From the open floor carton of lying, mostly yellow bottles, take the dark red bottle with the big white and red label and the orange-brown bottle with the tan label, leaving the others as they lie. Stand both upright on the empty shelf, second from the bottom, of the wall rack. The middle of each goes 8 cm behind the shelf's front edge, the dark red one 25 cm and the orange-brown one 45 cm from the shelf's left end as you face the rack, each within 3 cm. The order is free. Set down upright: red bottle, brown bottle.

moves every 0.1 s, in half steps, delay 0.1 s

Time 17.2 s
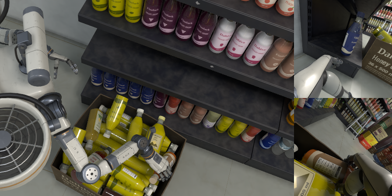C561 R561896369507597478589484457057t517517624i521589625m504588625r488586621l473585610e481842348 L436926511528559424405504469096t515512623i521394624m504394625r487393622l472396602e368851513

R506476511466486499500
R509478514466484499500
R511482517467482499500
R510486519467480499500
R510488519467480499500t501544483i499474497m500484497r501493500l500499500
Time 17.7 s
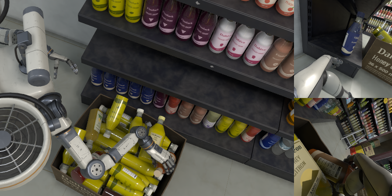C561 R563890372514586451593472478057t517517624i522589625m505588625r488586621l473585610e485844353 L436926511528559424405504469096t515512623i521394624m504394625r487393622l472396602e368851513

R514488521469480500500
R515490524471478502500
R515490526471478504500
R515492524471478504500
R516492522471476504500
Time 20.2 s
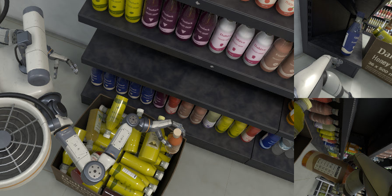C561 R570845389569542441567496574056t517517624i522590625m504588625r488585622l473584610e486820342 L436926511528559424405504469096t515512623i521394624m504394625r487393622l472396602e368851513

R484444556495466505500
R483442560495464505500
R481442561495464505500
R481446561497464503500
R480446565498462502500t500543484i498473498m500484498l500499500
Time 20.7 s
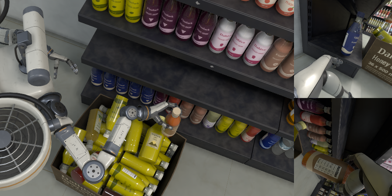C561 R566831406582544464539503592056t517517624i522590625m504588625r488585622l473584610e487816342 L436926511528559424405504469096t515512623i521394624m504394625r487393622l472396602e368851513

R481448570498464502500
R483450578498464500500
R488454585498464500500e542508544
R499462592498470500500e551508558
R508472594498476500500
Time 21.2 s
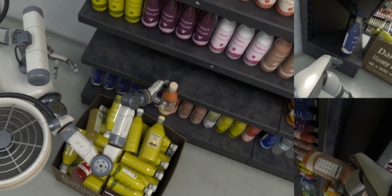C561 R562818428589544492507505600056t516518624i521590625m504588625r488585622l473583610e495818349 L436926511528559424405504469096t515512623i521394624m504394625r487393622l472396602e368851513

R516482596500484500500
R523490593
R527496586
R528498578
R526498569
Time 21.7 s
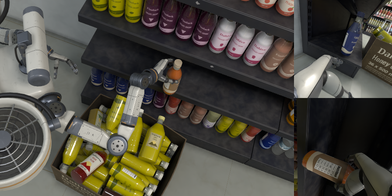C561 R568815453590544499498506600056t516518624i521590625m504588625r488585622l473583610e508820371 L436926511528559424405504469096t515512623i521394624m504394625r487393622l472396602e368851513

R523500562
R521502556
R517506547
R513512536
R509520523
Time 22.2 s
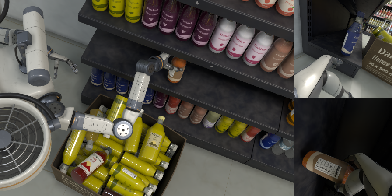C561 R574816468590544499498506600056t516518624i521590625m504588625r488585622l473583610e512820387 L436926511528559424405504469096t515512623i521394624m504394625r487393622l472396602e368851513

R505524513
R502516509
R499508504
R500502500
Rt499543484i500473497m501484498l499499500
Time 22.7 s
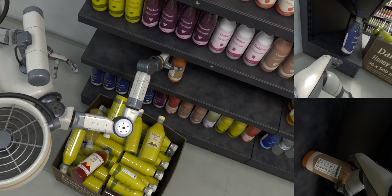C561 R575821471590544500498505600056t516518624i521590625m504588625r488585622l473583610e512822390 L436926511528559424405504469096t515512623i521394624m504394625r487393622l472396602e368851513

hold
hold
R500502500
R500506500
hold
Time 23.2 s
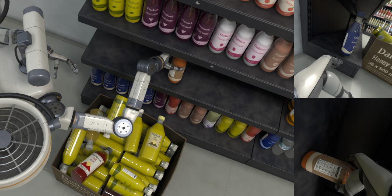C561 R575822471590544500498505600056t514518624i522590625m504588626r488586622l472582610e512822390 L436926511528559424405504469096t515512623i521394624m504394625r487393622l472396602e368851513

hold
R498504500t501534490i499480499m501488499r500495500
Rt500512498i500493500m500496500r500498500
R500504500t500499500i500501500m500501500r500501500l500501500
R500504500t500497500i500503500m500503500r500503500l500504500
Rt500496500i500505500m500505500r500505500l500503500
Rt501478499i500514499m500516500r500513500l500514496
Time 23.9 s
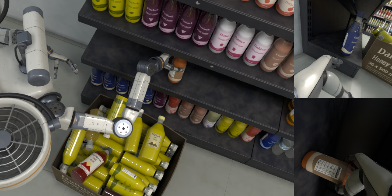C561 R575822471590544500498505600062t514514624i522591625m504590626r488587622l472584610e512823390 L436926511528559424405504469096t515512623i521394624m504394625r487393622l472396602e368851513

Rt502475498i500512499m500512499r500512500
Rt501482498i499504500m500504499r500506500l500509496
R498498500i499501499m500502499r500506500l500507497
R479498502t500497500m500504500r500507500l500507496
R459496501
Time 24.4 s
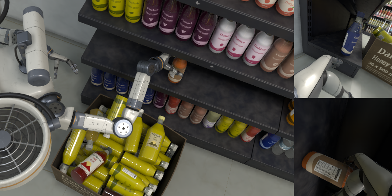C561 R574822471590544500498505600096t515489623i521603625m504602625r487601622l473598606e512823390 L436926511528559424405504469096t515512623i521394624m504394625r487393622l472396602e368851513

R440496495
R427496486t500501500
R416496474
R408498460
R409502446498500502500
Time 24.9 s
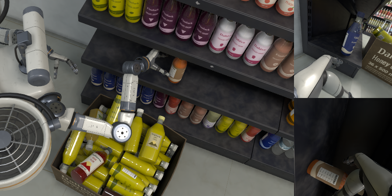C561 R557821468590543500497505600096t515488623i521601626m504606625r487607622l473602603e510825385 L436926511528559424405504469096t515512623i521394624m504394625r487393622l472396602e368851513

R415506437495500505500
R432514438488496516500
R448524446484494527500
R461530453481492533500
R467532454479492532500
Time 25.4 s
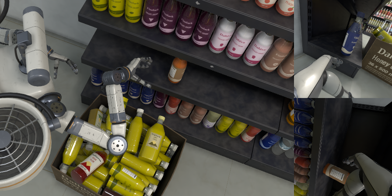C561 R537824453585552500494511599096t515488623i521601626m504606625r487607622l473602603e507824372 L436926511528559424405504469096t515512623i521394624m504394625r487393622l472396602e368851513

R472532457479492532500
R474534460479492532500
R472536457481492533500
R470538457481492533500
R470540457479492532500e490492479
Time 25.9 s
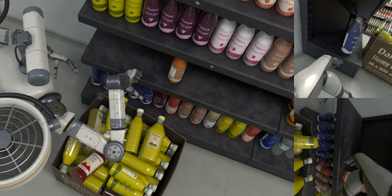C561 R528834441567574494480526594096t515488623i521601626m504606625r487607622l473603603e505821364 L436926511528559424405504469096t515512623i521394624m504394625r487393622l472396602e368851513

R469540456479492532500
R467540454479492530500
R463542453479490530500
R461544453479490532500
R459546452479492530500
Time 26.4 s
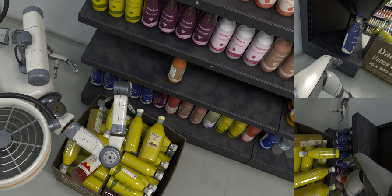C561 R518846428544588482463536586096t515488623i521601626m504606625r487607622l473603603e501821358 L436926511528559424405504469096t515512623i521394624m504394625r487393622l472396602e368851513

R457546452477492530500
R455544451476492527500
R452546449476492527500
R450546448476490527500
R450546448475490529500
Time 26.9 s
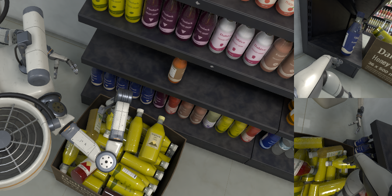C561 R505858414521591465446540574096t515488623i521601626m504606625r487607622l473603603e497823353 L436926511528559424405504469096t515512623i521394624m504394625r487393622l472396602e368851513

R447546450476492527500
R447546450474492525500
R451542453475490523500
R456538458477492520500
R461534463480492518500
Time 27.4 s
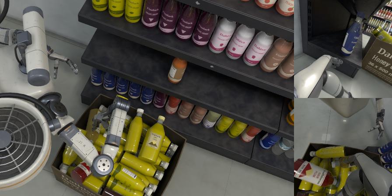C561 R490870400503584445430541558096t515488623i521601626m504606625r487607622l472603603e494826350 L436926511528559424405504469096t515512623i521394624m504394625r487393622l472396602e368851513

R466530468483494515500
R471524475487496512500
R483514484492498507500
R495504495497498503500
hold
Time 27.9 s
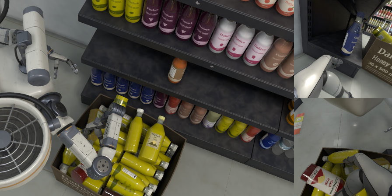C561 R481877391496575434422539549096t515488623i521601626m504606625r487607622l472603603e492828349 L436926511528559424405504469096t515512623i521394624m504394625r487393622l472396602e368851513

hold
hold
hold
R502502502
hold
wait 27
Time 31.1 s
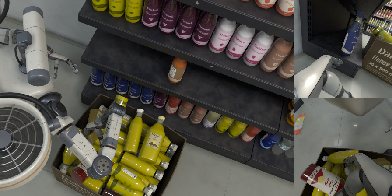C561 R482877392496575434422539549096t515488623i521602625m504606625r487607622l472603603e492829350 L436926511528559424405504469096t515512623i521394624m504394625r487393622l472396602e368851513

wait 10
R498512479503502497500t500507502i500497500m500495500r500495500l500496502
R497522458505506495500i500497500
R495530448505506497500m500495500
R496536450m500497500r500497500
R497540456
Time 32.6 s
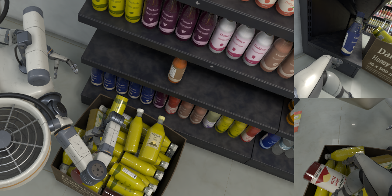C561 R481883383496577436424539552088t515494625i520595627m504600625r488602622l473597606e487823343 L436926511528559424405504469096t515512623i521394624m504394625r487393622l472396602e368851513

R498540463
R499538469t500504501i501507498m500499500
R498534473502500498500t500514502i500502500m500496500
R497528477t500499499i500504498m500499500
R498522481500500500500t500495499m500501500
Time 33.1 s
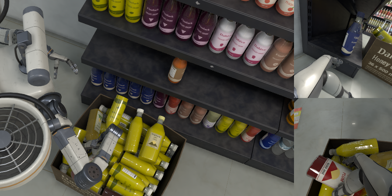C561 R480893374496577437424539552079t515503626i521597627m504597625r488600622l473597606e482819339 L436926511528559424405504469096t515512623i521394624m504394625r487393622l472396602e368851513

R499518484i500502499
R501516488
R499508494
hold
R500500500
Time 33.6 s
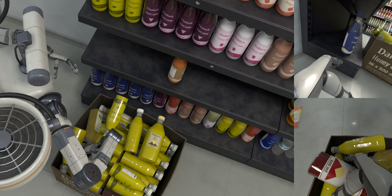C561 R480897371496577437424539552089t515495625i521599626m504599625r488600622l473597606e481819338 L436926511528559424405504469096t515512623i521394624m504394625r487393622l472396602e368851513

Rt500504500i500496500m500495500r500496500l499495502
hold
Ri500496500m500495500r500496500l499500500
Rt500503500i500496500m500495500r500496500
Rt500498500m500495500r500496500
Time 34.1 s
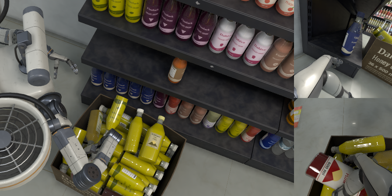C561 R480897371496577437424539552080t515499625i521594626m504593625r488595622l473591608e481819338 L436926511528559424405504469096t515512623i521394624m504394625r487393622l472396602e368851513

Ri500497500m500495500r500496500
Ri500497500m500495500r500496500
Ri500497500m500495500r500496500
Rt500499500i501497500m500495500r500496500
Ri501497500m499500500r500496500
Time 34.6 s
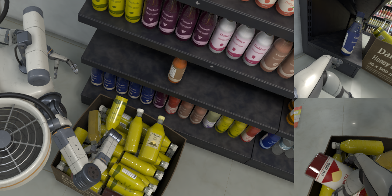C561 R480897371496577437424539552076t515496625i521589626m504586625r488589622l473593608e481819338 L436926511528559424405504469096t515512623i521394624m504394625r487393622l472396602e368851513

Ri500496500m500501500r500495500
Rt500499500i500496500r500496500
Ri500496500r500500499
Ri500501500l500499500
Rt501519502i500492499m500495499r500498500l500498501
Rt502538500i499483498m500490499r500495500l500497501
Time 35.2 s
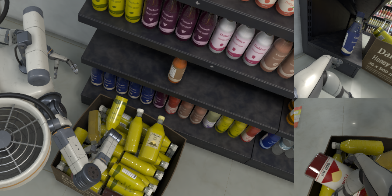C561 R480897371496577437424539552076t515495625i521585626m504586625r488586621l473591609e481819338 L436926511528559424405504469096t515512623i521394624m504394625r487393622l472396602e368851513

R500498500t503550495i499475496m500487498r500493500l499498501
R499484504t502547495m500487498r500492500
R500466508t502546493i500473495m500485497l500498501
R502446511m501484497l500499500
R501430513
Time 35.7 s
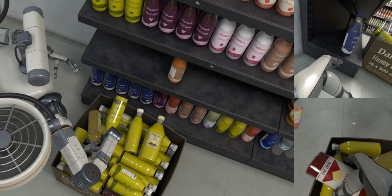C561 R480892372496577437424539552068t515502626i521585625m503585625r487586622l472588610e481818337 L436926511528559424405504469096t515512623i521394624m504394625r487393622l472396602e368851513

R499418512
R499414512l500499500
R500420508
R499430506
R500458502t501545494l500498500
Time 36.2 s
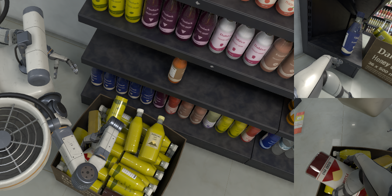C561 R480871375496578437424539552068t515502625i521585625m504585625r487585622l473587609e479810336 L436926511528559424405504469096t515512623i521394624m504394625r487393622l472396602e368851513

R500484500
hold
hold
R508492510509498498500
R517486518517496498500
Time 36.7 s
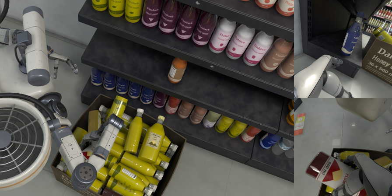C561 R480868375496578437424539552068t515502625i521585625m504585625r487585622l473586609e479809335 L436926511528559424405504469096t515512623i521394624m504394625r487393622l472396602e368851513

R524482524521496496500
R525482526526494495500
R528478531530492494500
R530476533532492495500
R531472537534490493500t500545493r501491499l500497500
